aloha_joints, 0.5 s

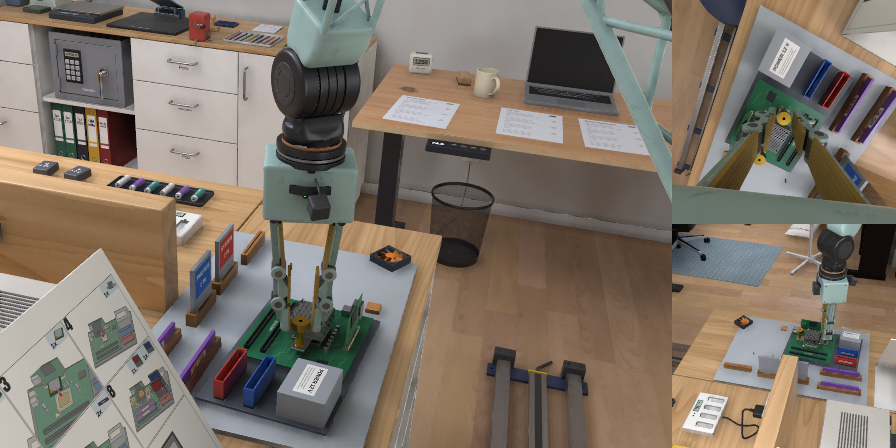R joints 44 39 120 1 21 29, 507 -453 100, 0 0 -100, 96 30 0, 31. Torso joints 156. Base. Camera 290 388 682, 18 -87 -45, -97 -24 7
[0.762, 0.683, 2.086, 0.012, 0.375, 0.498, 0.18, 0.156, 0.000, 0.000, 0.000]

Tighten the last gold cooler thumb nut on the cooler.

[0.759, 0.682, 2.088, 0.000, 0.370, -0.303, 0.18, 0.156, 0.000, 0.000, 0.000]
